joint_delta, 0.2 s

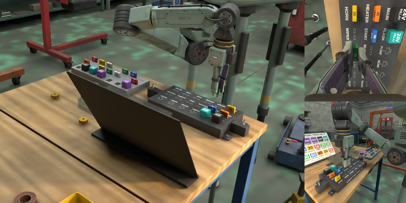R joints -1 114 -63 120 125 -99 18, 346 323 968, 0 -1 -100, 93 37 0, 8. Torso joints 561. Base. Camera 1104 1175 1487, -45 -76 -47, -87 49 5

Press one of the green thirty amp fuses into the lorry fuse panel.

R469488469503470521517492 B500500500
